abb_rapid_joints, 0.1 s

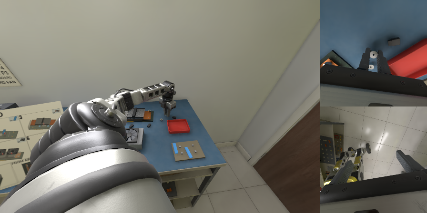R joints 51 87 -21 127 -72 115 -137, 280 -356 1143, 0 0 -100, 0 -100 0, 110. L joints 38 61 -34 65 -114 87 1, 439 536 880, 0 1 -100, 15 -99 -1, 18. Torso joints 469. Base. Head 57 36. Camera 87 74 1359, 44 68 -58, 84 -54 0
T_ROB_R: MoveAbsJ [51.4,87.2,-20.9,127.4,-71.7,115.0,-136.7], vmax, fine, tool0;
T_ROB_R: g_MoveTo 110.0;
T_ROB_L: MoveAbsJ [37.8,61.2,-33.8,64.6,-113.8,86.9,1.2], vmax, fine, tool0;
T_ROB_L: g_MoveTo 18.1;
Set_torso [469.2];
Set_base [0.0,0.0,0.0];
Set_head [57.3,35.5];

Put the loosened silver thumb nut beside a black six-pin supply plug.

T_ROB_R: MoveAbsJ [51.4,87.3,-20.8,127.4,-71.6,114.9,-136.8], vmax, fine, tool0;
T_ROB_L: MoveAbsJ [37.3,60.2,-34.0,62.8,-113.7,85.4,0.1], vmax, fine, tool0;
T_ROB_L: g_MoveTo 0.0;
Set_base [-0.1,0.0,0.0];
Set_head [57.1,35.5];
